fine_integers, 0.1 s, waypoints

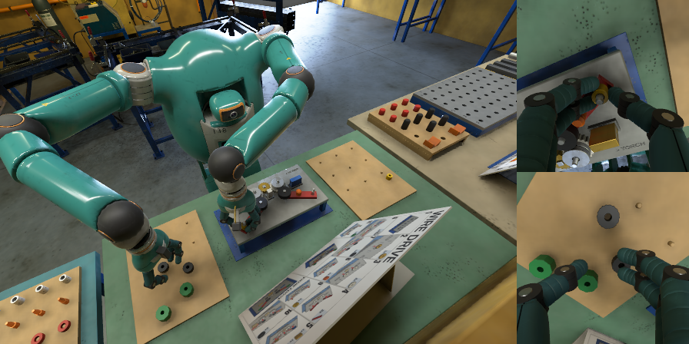R 489 -333 65, -1 1 -100, -72 69 1, 31, tips 0 -25 145, 12 23 147, -12 24 147. L 485 -120 89, 1 1 -100, -43 -90 -2, 9, tips 0 13 145, 12 -12 147, -12 -13 146. Base. Camera 809 -193 650, -62 26 -74, 46 89 -7
48887,-33253,6466,12306,-28831,-138,3120,0,-2490,14545,1152,2324,14667,-1151,2355,14661,48462,-11959,8901,-30496,6908,-52,889,0,1336,14531,1151,-1190,14658,-1152,-1336,14588,0,0,0

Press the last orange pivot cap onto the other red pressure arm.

48925,-33220,6478,12307,-28834,-139,3560,0,-2721,14540,1152,2582,14664,-1152,2612,14657,48462,-11959,9501,-30521,6918,-167,1288,0,1585,14530,1152,-1444,14659,-1151,-1590,14589,-81,14,0
